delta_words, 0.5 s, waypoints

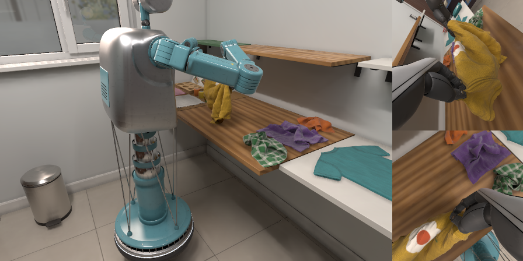R 163 316 1273, -31 65 69, 62 69 -37, 0, tips 24 52 118, 23 59 124, 5 36 97. L 69 321 1479, 20 96 18, -74 3 67, 0, tips 15 -40 125, 22 -52 126, 7 -52 126. Base. Camera 1328, -1 41 91, 100 2 0

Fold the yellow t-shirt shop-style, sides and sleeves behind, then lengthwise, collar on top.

R left 18 up 63 away 1 tipaway 2 ccw 3 tipright 2t497514492i497482492m500498498 L left 30 up 71 near 2 tipaway 4 ccw 4 tipright 6 open 1t505459477i496527486m498514491 B499500500
